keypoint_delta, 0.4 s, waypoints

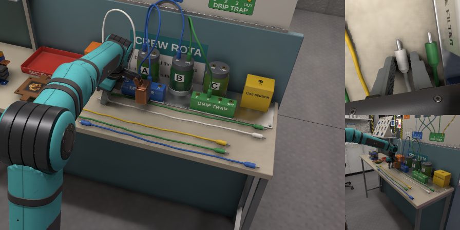R -181 845 1011, -23 97 6, 27 0 96, 24. Camera 860, 5 67 74, 100 -7 0

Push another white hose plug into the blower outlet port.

R499499501508501521496501475
